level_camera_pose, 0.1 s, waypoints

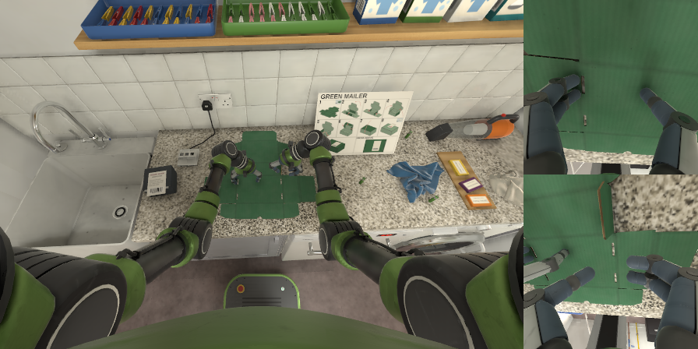R 97 815 482, -14 99 1, 99 14 1, 40, tips 0 -29 130, 12 28 130, -12 28 131. L -71 877 478, -1 100 0, 100 1 2, 85, tips 0 51 145, 12 -51 146, -12 -51 146. Base. Head 0 60. Camera 895, 0 87 50, 100 0 0
R524704371486599501599514501040t500500500i500500500m500500500 L482719370499600500600501502085t500500500i500500500m500500500 B500500500 E500500

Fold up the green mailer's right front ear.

R531706360486599508599514502041i500499501 L482722369499600500600501501082t500498501i500502501m500503500 E497500
